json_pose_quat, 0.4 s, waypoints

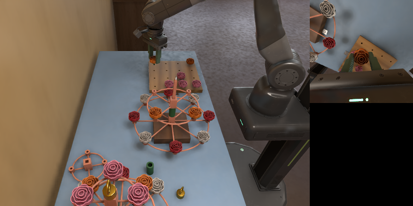R 528 -215 190, 0 0 -100, 62 -79 0, 39. Base. Camera 571 662 727, -4 -73 -68, -100 4 2
{"arm": {"position": [0.528, -0.215, 0.190], "rotation": [0.002, 0.945, 0.326, 0.000], "gripper": 0.039}, "base": [0.000, 0.000, 0.000]}

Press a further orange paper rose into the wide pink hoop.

{"arm": {"position": [0.534, -0.059, 0.245], "rotation": [0.000, 0.945, 0.326, 0.000], "gripper": 0.038}}
